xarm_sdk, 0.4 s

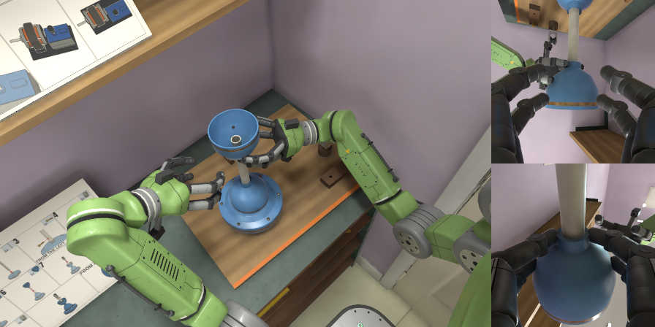R 556 -4 1165, 37 91 18, -93 38 0, 27, tips 18 -21 146, 18 22 146, -18 49 146, -18 -50 146. L 523 117 1206, 24 -78 -58, 95 30 0, 56, tips 18 36 146, 18 -36 146, -18 -36 146, -18 36 146. Base. Camera 130 231 1786, 50 -28 -82, -63 -77 -12
right.set_servo_cartesian([556.4, -4.0, 1164.9, 1.0, 79.7, 68.9])
right.set_gripper_position(180)
right.move_thumb(18.3, -21.1, 145.8)
right.move_index(18.4, 21.6, 146.0)
right.move_middle(-18.4, 49.5, 146.4)
right.move_ring(-18.4, -50.0, 146.4)
left.set_servo_cartesian([523.3, 117.1, 1206.1, -179.8, 54.5, 107.7])
left.set_gripper_position(377)
left.move_thumb(18.4, 35.9, 146.2)
left.move_index(18.4, -36.0, 146.5)
left.move_middle(-18.4, -35.8, 146.0)
left.move_ring(-18.4, 35.9, 146.2)
base.move(0.0, 0.0, 0.0)

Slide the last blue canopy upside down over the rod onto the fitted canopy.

right.set_servo_cartesian([557.0, -4.7, 1084.7, 1.1, 79.7, 69.0])
right.set_gripper_position(79)
right.move_thumb(18.4, 6.8, 131.9)
right.move_index(18.4, -19.4, 124.0)
right.move_middle(-18.4, -0.3, 134.6)
right.move_ring(-18.4, -0.3, 134.6)
left.set_servo_cartesian([523.5, 116.9, 1206.1, -179.8, 54.5, 107.7])
left.set_gripper_position(379)
left.move_thumb(18.4, 36.1, 146.3)
left.move_index(18.4, -36.3, 146.5)
left.move_middle(-18.4, -36.1, 146.1)
left.move_ring(-18.4, 36.2, 146.3)
base.move(0.1, 0.0, 0.0)
